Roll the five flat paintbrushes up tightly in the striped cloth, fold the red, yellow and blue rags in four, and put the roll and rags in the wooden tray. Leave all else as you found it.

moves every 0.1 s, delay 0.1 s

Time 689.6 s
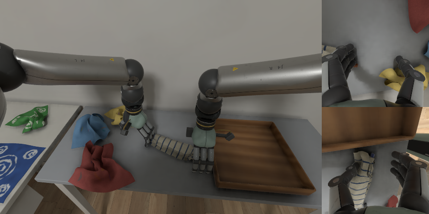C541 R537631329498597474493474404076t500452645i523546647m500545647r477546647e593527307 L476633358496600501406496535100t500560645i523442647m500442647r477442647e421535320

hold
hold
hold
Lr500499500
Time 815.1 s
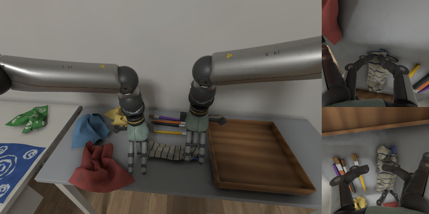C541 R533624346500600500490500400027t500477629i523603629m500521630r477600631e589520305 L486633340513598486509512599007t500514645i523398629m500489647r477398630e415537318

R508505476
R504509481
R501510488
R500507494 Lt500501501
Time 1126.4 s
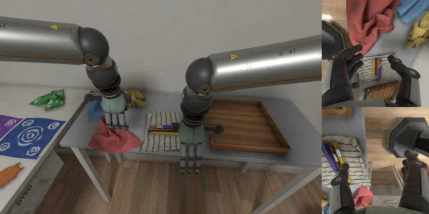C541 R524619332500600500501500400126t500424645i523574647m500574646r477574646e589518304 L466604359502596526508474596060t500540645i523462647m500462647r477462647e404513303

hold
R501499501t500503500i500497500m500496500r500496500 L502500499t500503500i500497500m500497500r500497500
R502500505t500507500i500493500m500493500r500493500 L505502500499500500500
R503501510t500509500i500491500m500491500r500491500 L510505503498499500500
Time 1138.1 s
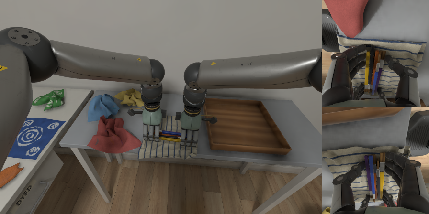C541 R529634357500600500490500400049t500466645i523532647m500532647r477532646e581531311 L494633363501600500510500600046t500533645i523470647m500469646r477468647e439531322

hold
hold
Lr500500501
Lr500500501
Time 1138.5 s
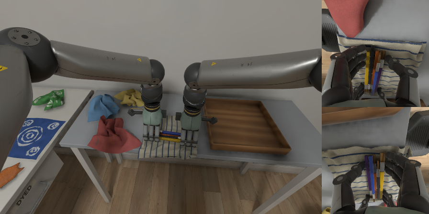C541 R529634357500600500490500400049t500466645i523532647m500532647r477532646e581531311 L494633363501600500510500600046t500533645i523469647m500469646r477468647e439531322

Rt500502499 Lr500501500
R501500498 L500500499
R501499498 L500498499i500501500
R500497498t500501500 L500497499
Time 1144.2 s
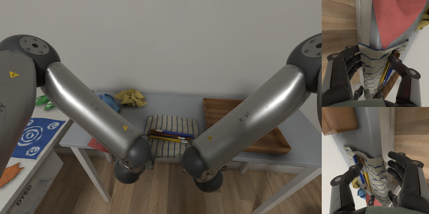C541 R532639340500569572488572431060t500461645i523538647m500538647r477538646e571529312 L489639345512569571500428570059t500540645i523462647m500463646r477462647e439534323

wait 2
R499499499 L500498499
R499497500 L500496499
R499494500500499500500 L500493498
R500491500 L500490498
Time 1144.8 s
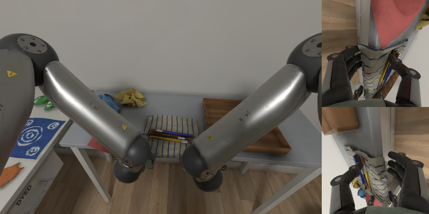C541 R531638341500569572488572431060t500461645i523538647m500538647r477538646e571529312 L489638345512569571500428570059t500540645i523462647m500463646r477462647e438533323

R500489500 L500488497500499500500
R500488499 L500486497
R500488498 L501486497
R499488497 L500487497
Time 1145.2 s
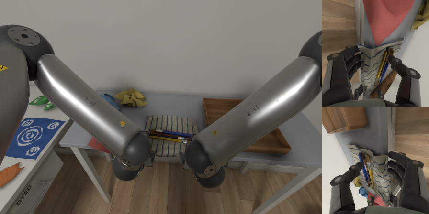C541 R531634341500569572489572431060t500461645i523538647m500538647r477538646e573525311 L489633345511569571499428570059t500540645i523462647m500463646r477462647e438529322

R499490497 L500490497
R500493498 L500494497
L500496498
hold
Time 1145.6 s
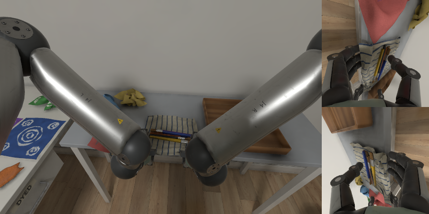C541 R531630341500569572489572431060t500461645i523538647m500538647r477538646e574522310 L489630344511569571499428570059t500540645i523462647m500463646r477462647e438526321

hold
hold
R499500498t500501500i500499500m500499500r500499500 L500500498t500499500i500501500r500501500
R499501497t500504500i500496500m500496500r500496500 L500501498t500496500i500504500m500504500r500504500
R499501497t500505500i500495500m500495500r500495500 L500502497t500495500i500505500m500505500r500505500
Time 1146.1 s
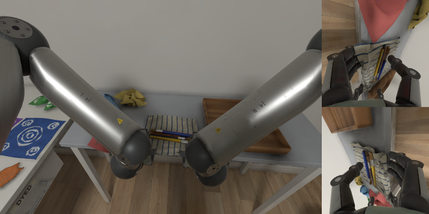C541 R531630340500569572489572431059t500461645i523538647m500538647r477538646e574522310 L489629344511569571499428570059t500539645i523463647m500463646r477463647e438526321

R500501497t500505500i500495500m500495500r500495500 Lt500495500i500505500r500505500
R500501497t500505500i500495500m500495500r500495500 L501501497t500495500i500505500m500505500r500505500
R500501497t500505500i500495500m500495500r500495500 L501501497t500495500i500505500m500505500r500505500
R499501497t500505500i500495500m500495500r500495500 L500501497t500495500i500505500r500505500
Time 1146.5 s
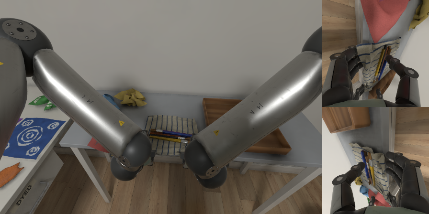C541 R531631340499569572489572431048t500466645i523532647m500532647r477532647e573523310 L489630343511569571499428570048t500534645i523469647m500468646r477469647e439527321

R499501497t500505500i500495500m500495500r500495500 L500501497t500495500i500505500m500504500r500505500
R500501497t500505500i500495500m500494500r500495500 L500502496t500495500i500505500m500504500r500505500
R500502497t500505500i500495500m500494500r500495500 L500502496t500495500i500505500m500504500r500505500
R500502497t500505500i500495500m500494500r500495500 L500501497t500495500i500505500m500504500r500505500
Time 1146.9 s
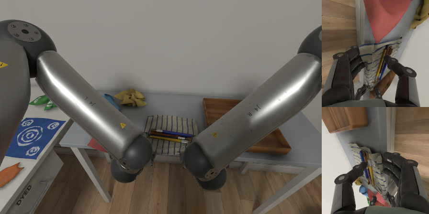C541 R531632339500569572489572431036t500472645i523526647m500525647r477526647e571523310 L489631342511569571499428570038t500529645i523474647m500473646r477474647e440527321

R499501497t500505500i500495500m500494500r500495500 L500501497t500495500i500505500m500504500r500505500
R499501497t500505500i500495500m500494500r500495500 L500502496t500495500i500505500m500504500r500505500
R499502497t500505500i500495500m500494500r500495500 L500502496t500495500i500505500m500504500r500505500
R500502496t500505500i500495500m500494500r500495500 L500501497t500495500i500505500m500504500r500505500
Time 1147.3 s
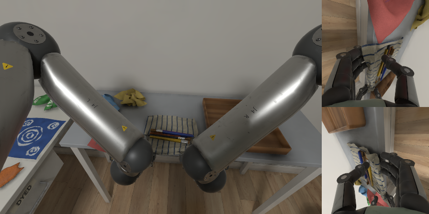C541 R531633338500569572489572431024t500477645i523520647m500518647r477520647e570524311 L489632341511569571499428570028t500523645i523480647m500478646r477480647e441528322

R500502496t500505500i500495500m500494500r500495500 L500501497t500496500i500505500m500504500r500505500
R500501497t500505500i500495500m500494500r500495500 L500501496t500496500i500505500m500504500r500505500
R499501497t500505500i500495500m500494500r500495500 L500502496t500496500i500505500m500504500r500505500
R499502496t500505500i500495500m500494500r500495500 L500502497t500496500i500505500m500504500r500505500
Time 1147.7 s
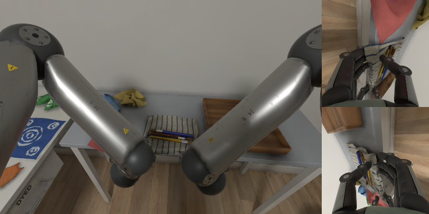C541 R531634337500569572488572431012t500483645i523514647m500512647r477514647e569525311 L489633340511569571499428570018t500518645i523486647m500482646r477486647e443529322

Rt500505500i500494500m500494500r500495500 L500502497t500496500i500505500m500504500r500505500
R500501497t500505500i500494500m500494500r500495500 L500501497t500496500i500505500m500504500r500506500
Rt500505500i500494500m500494500r500495500 L501501497t500496500i500505500m500504500r500506500
R500500498t500505500i500494500m500494499r500495500 L501500497t500496501i500506500m500504501r500506500
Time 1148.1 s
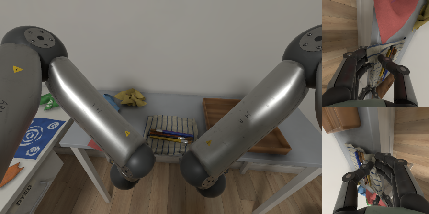C541 R530635336499569572489572431000t500488645i523508647m500506648r477509647e567526312 L489634339511569571499428570009t500514645i523492647m500487646r477492647e444530322

Rt500506500i500494500r500495500 Lt500496500i500506499m500504500r500506499
Rt500502499i500495499m500496498r500495499 Lt500495500i500506500m500505500r500505500
Rt500503499i500499499r500497500 L500499499t500494500m500506500r500504500
Rt500508497i500497499m500492497r500498499
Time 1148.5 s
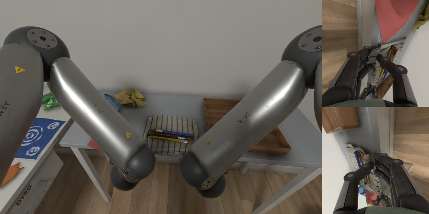C541 R530635336500569572489572431000t500488646i523502647m500506648r477503646e567526312 L489634339511569571499428570004t500511645i523498647m500489648r477498647e445530322

Rt500509497i500497499r500498499 Lt500493500m500509499
Rt500510496i500497499m500491497 Lt500493499m500509498
Rt500508497i500498499 Lt500495497i500502499m500506497r500502499
Lt500489495i500504498m500510496r500504498
Lt500485492i500506497m500512495r500506497
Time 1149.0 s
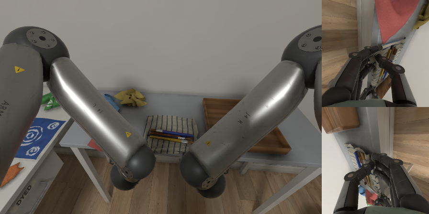C541 R530635336500569572489572431000t500490646i523501646m500507649r477501646e567526312 L489634339511569571499428570000t500508646i523501647m500491649r477501647e445530322

Lt500484492i500505497m500513495
hold
hold
Lr500502499
hold
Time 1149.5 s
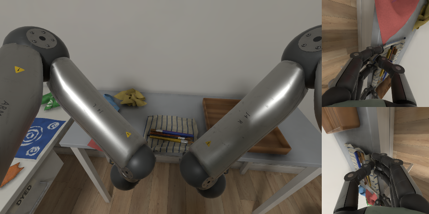C541 R530635336500569572488572431000t500490646i523501646m500507649r477501646e567526312 L489634339511569571499428570000t500506646i523506643m500489649r477505644e445530322

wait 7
Re497494499
Re484484495
Re478480493
Re475480491
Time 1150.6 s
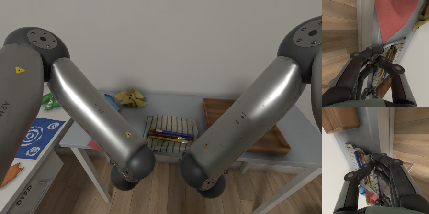C541 R530635336500569572488572431000t500490646i523501646m500507649r477501646e563523311 L489635339511569571499428570000t500506646i523506643m500489649r477505644e445530322

Re474481490
R500498499 L500498499
R500496500 L501495500
R500493501t500508497e518498501 L501491501
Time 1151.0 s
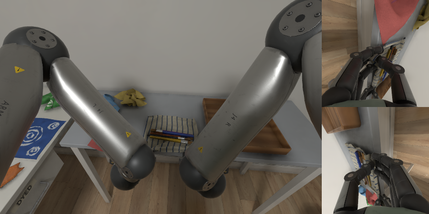C541 R531635336500569572489572431000t500490646i523500646m500507649r477501646e553516307 L489634339511569571499428570000t500506646i523506643m500489649r477505644e445530322

R501488502t500509496i500498499e529500502 L501487502
R502486503497500500500m500489495r500499499e542498499 L501484505498501500500
R502486505493500500500t500511495i500498499r500498499e548493494 L502482509494501501500
R501486508491499500500m500488495 L502482511491501502500
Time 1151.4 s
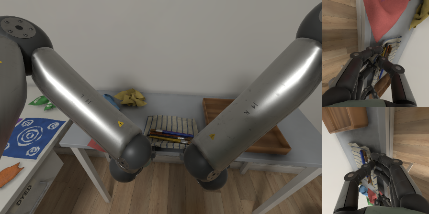C541 R531630338500572570488569429000t500490646i523498645m500507649r477501645e564515307 L489628342511571569500430572000t500506646i523506643m500489649r477505644e439526321

R500486509490499500500t500512495 L502482512490501502500
R500489509489499500500t500512494i500498499m500487494r500498499 L502485511489501502500
R501492508488499500500t500513494m500486494 L502490510488501502500
R501494507487499500500i500498499r500498499 L501493509487501502500e487495494
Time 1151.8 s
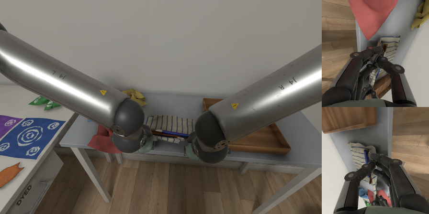C541 R531625342499582558490558419000t500492645i523497644m500508649r477499644e580510302 L490622347510581557503442582000t500506645i523506643m500489649r477505644e425520316

R500494507486499500500t500513494 L501494510487500503500
R501494508486500500500 L501494510487500503500
R501495509486500500500 L501494510486501503500
R500496508487499500500 L501494511487501502500
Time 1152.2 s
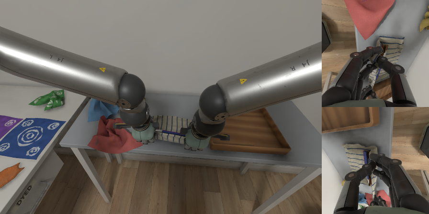C541 R531623345499592540491540409000t500493645i523496644m500509650r477498644e587509300 L490620351507592540505460591000t500505645i523506643m500489649r477505644e422519314

R500496508487499500500 L501495511487500502500
R501497508486500500500 L501497511487500503500
R502498509486500500500 L502498512487500503500
R502498509487500500500 L502499513487500502500
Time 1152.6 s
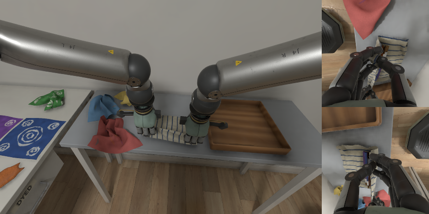C541 R531622349499598520492520402000t500493645i523496644m500509650r477498644e587511300 L491619356504598521507479598000t500505645i523506643m500489649r477505644e424519315

R501499509487500500500e484505508 L501499513487500502500
R500499508486500500500i500499500 L501500513487500503500
R500499508486500500500 L501501512487500503500
R502501509486500500500 L501502513487500502500
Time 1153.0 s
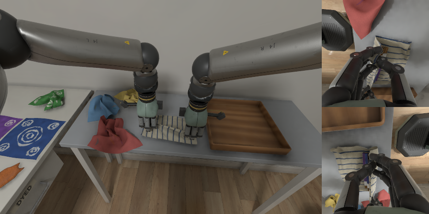C541 R532622352499600500492500400000t500493645i523495644m500509650r477498644e582513303 L491619361501600500508500600000t500505645i523506643m500489649r477505644e433521318

R502502511487500500500 L501504515487500502500
R501503511487500501500 L501506515487500502500
R502504511487500501500r500499500 L500508514487500502500
R502506510489501501500m500484493 L501508513490500501500
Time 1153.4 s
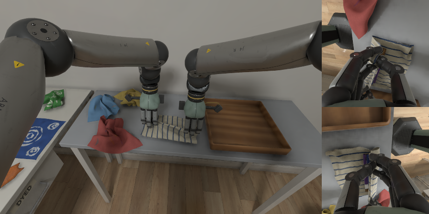C541 R532623357499598480493480402000t500493645i523495644m500509650r477498644e571518308 L491622367498598479508521598000t500505645i523506643m500488650r477505645e449527321

R501506509493501501500 L502508512494500501500
R500504506496500500500 L500506507497500501500
R500502503498500500500 L500503502e525522497
R500501500499500500500 L499501500500500500500e516520499
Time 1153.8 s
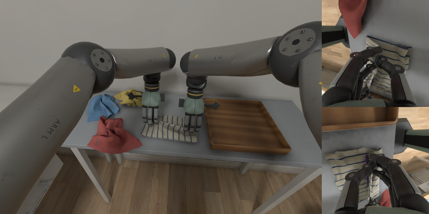C541 R532626360498595470493470405000t500494645i523495644m500509650r477497644e561526311 L492625371497595470508530595000t500505645i523506643m500488650r477505645e467536320

L500501498e508512500
Le503504500
R500499499
hold
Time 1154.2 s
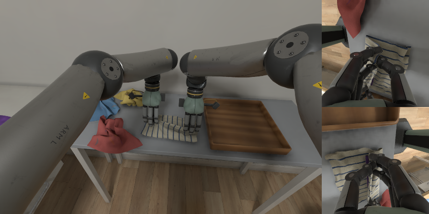C541 R532626361498595469493469405000t500494645i523495644m500509650r477497644e560527311 L492626371497595470508530595000t500505645i523506643m500488650r477505645e471540320

hold
hold
L499500497
L498500496
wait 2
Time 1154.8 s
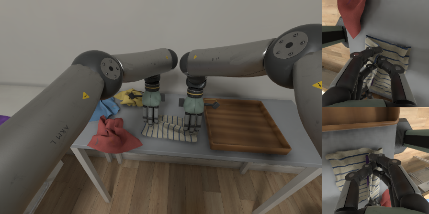C541 R532626361498595469493469405000t500494645i523495644m500509650r477497644e559527312 L492626371497595470508530595000t500505645i523506643m500488650r477505645e470540320

hold
hold
Le501501500
Le498496500
Le496493500
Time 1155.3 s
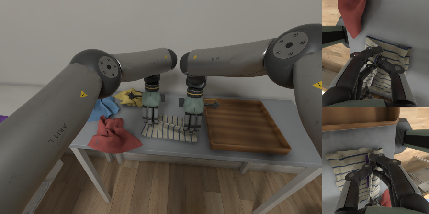C541 R532626361498595469493469405000t500494645i523495644m500509650r477497644e559527311 L492626371497595470508530595000t500505645i523506643m500488650r477505645e470540320

L499500497
R500500499 L499500498e500499500
R501501501501500500500 L499502500500499499500e501502500
R501502502502500500500 L499502502e502503500
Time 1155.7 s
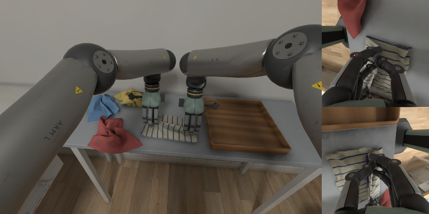C541 R532626361498595469493469405000t500494645i523495644m500509650r477497644e559527312 L492626371497595470508530595000t500505645i523506643m500488650r477505645e468537320

R501502502502500500500 L500503502501500500500e504506500
R501502502502500499500e497509503 L500502502502500500500e505508500
R501502502 L500502501
R500501501501500500500 L499501501
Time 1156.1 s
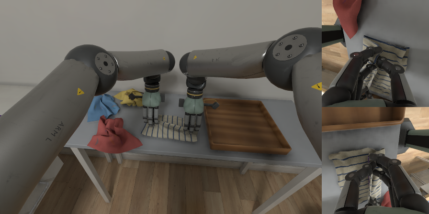C541 R532627363498596472492472404000t500494645i523495644m500509650r477497644e560528312 L492627373498596472508528596000t500505645i523506643m500488650r477505645e468538321

hold
hold
hold
hold
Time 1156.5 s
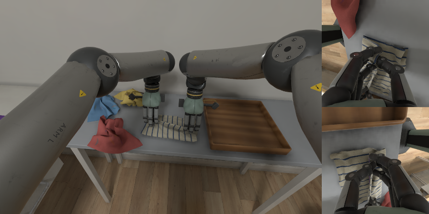C541 R532628363498596472493472404000t500494645i523495644m500509650r477497644e560529312 L492628373498596472508528596000t500505645i523506643m500488650r477505645e469539321

L499500498
hold
R500500499501500500500i500501500m500485494r500501500 L499500497501500500500t500488494i500499500m500515494r500501499
R500500497503500500500t500503497i500508501m500493495r500507501 L498500495503500500500t500497497i500492502m500508496r500493501
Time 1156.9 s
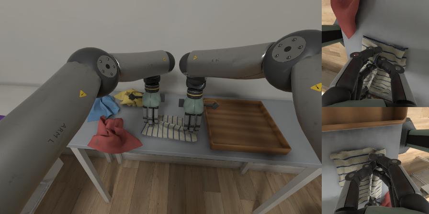C541 R532628363498596472493472404000t500494645i523495644m500509650r477497644e560529312 L492628373498596472508528596000t500505645i523506643m500488650r477505645e469539321

R500499497505500499500t500492500i500518503m500504497r500517503e512501500 L497500495505500500500t500510499i500481503m500498497r500483502
R500499499507500499500t500485500i500518502m500511497r500519502 L498499497507500500500t500517500i500480502m500492497r500482501
R500500502509500499500t500484501i500518502m500512498r500516502 L500499501509500499500t500518501i500481502m500490498r500482501
R500500504510500499500t500489501m500509500e518502499 L501500504511500498500t500511501m500492500
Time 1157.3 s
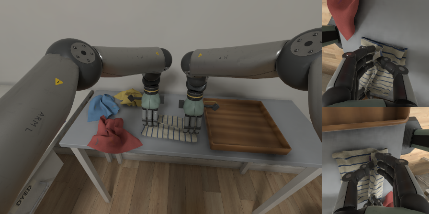C541 R533628363499598481492480402012t500485644i523511646m500514647r477513646e566528312 L492628373498598480508520598011t500514644i523489646m500485647r477489646e460535322

R500499506511500499500t500495500m500503500e519504499 L501501506512500498500m500497500
R501500507512500499500t500499500r500502500e517503499 L501501506512500499500t500501500
R501501507512500499500 L501502506511500499500
R501502507512500499500 L501503507512500499500
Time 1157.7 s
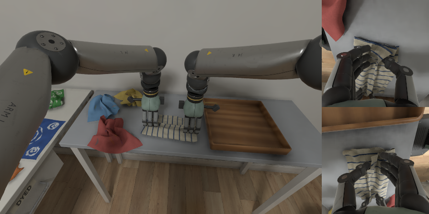C541 R533628367500600497492497400024t500478645i523519647m500520647r477520647e574527311 L492629377499600497508503600024t500522645i523480647m500480646r477481646e449532322

R501503507511500499500 L501504507511500498500
R500504506509500499500 L501504506509500499500
R500504505508500499500 L501504505508500499500
R500504503506500500500 L501502505506500499500
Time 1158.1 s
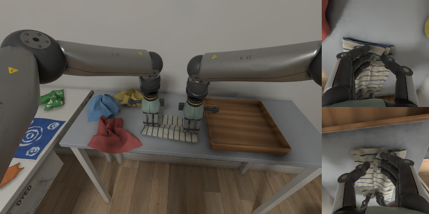C541 R533630371501599512492512401024t500478645i523520647m500520647r477520647e579527310 L492631380501599512507488599024t500522645i523480647m500480646r477480647e443532322

R500502503504500500500 L500499505504500499500
R501498504 L500496505
R501493506501500500500 L500491505501501500500
R501486505 L500485503
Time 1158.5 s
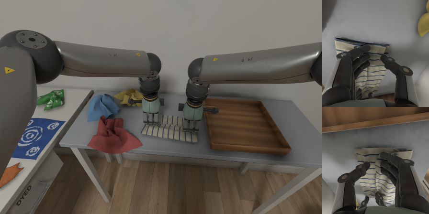C541 R533630373501599517492517402024t500478645i523520647m500520647r477520647e580527310 L492630383502598517507483598024t500522645i523480647m500480646r477480647e441532322

R500481502 L500480501
R500479501 L500479500
R500481501 L500482499
R501489500 L500490499
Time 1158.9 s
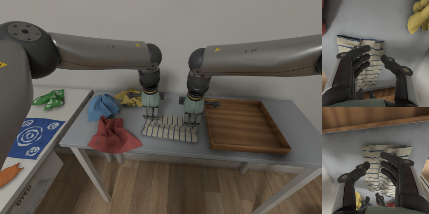C541 R533623375501598518492518402024t500478645i523520647m500520647r477520647e580524309 L493623384502598518508482598024t500522645i523480647m500480646r477480647e441528321

hold
hold
L500499499
hold
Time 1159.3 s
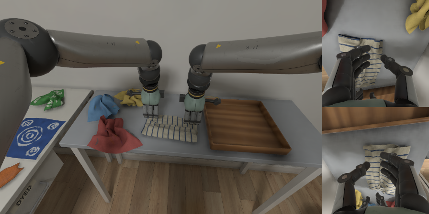C541 R533621375501598517492517402024t500478645i523520647m500520647r477520647e580523308 L493621384502598518508482598024t500522645i523480647m500480646r477480647e441527321

hold
L500499500
hold
L500499499
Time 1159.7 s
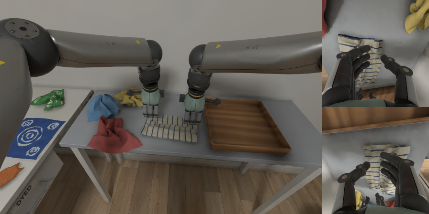C541 R533621375501598517492517402024t500478645i523520647m500520647r477520647e580523309 L493621385502598518508482598024t500522645i523480647m500480646r477480647e441527321

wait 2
L500499499
B505500500
B515500500
B525500500
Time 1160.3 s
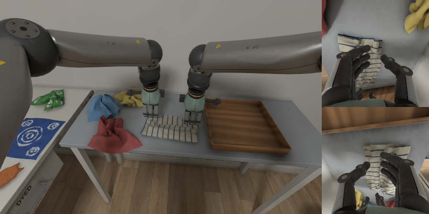C541 R533621375501598518492518402024t500478645i523520647m500520647r477520647e580523309 L493621385502598518508482598024t500522645i523480647m500480646r477480647e442527321

B529500500
B525500500
B514500500
R499495494
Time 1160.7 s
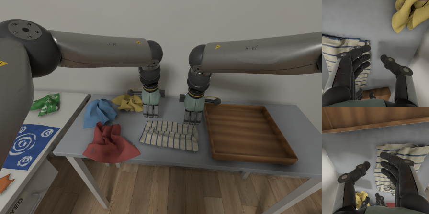C541 R533622374501599517492517402024t500478645i523520647m500520647r477520647e579523307 L493622384502599517508483598024t500522645i523480647m500480646r477480647e442527319

hold
hold
hold
hold
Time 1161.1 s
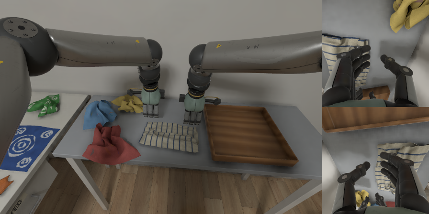C541 R533621375501598518492518402024t500478645i523520647m500520647r477520647e580523309 L493620385502598518508482598024t500522645i523480647m500480646r477480647e441527322

hold
hold
hold
hold
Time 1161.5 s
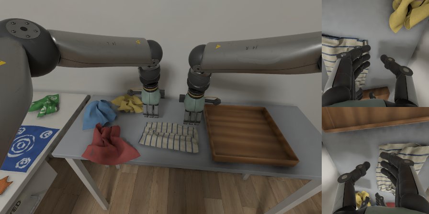C541 R533621375501598517492517402024t500478645i523520647m500520647r477520647e579523308 L493621384502598517508482598024t500522645i523480647m500480646r477480647e442527320

R500501499499500500500 L500501498499500500500
R500503499497501500500 L499503497497500500500
R501505498494502501500 L498505495494501501500
R501507497491502501500 L498507493491501501500
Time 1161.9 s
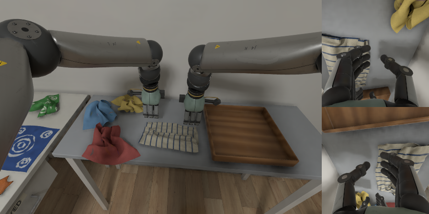C541 R533622375501599515491516402024t500478645i523520647m500520647r477520647e579524309 L493622384502599516508484598024t500522645i523480647m500480646r477480647e442527321

R502509496489502501500 L498509491489501501500
R501511497488503501500 L497511490488501502500
R501512497489503502500 L497513491489501502500
R501513497491503502500 L498513492491501501500
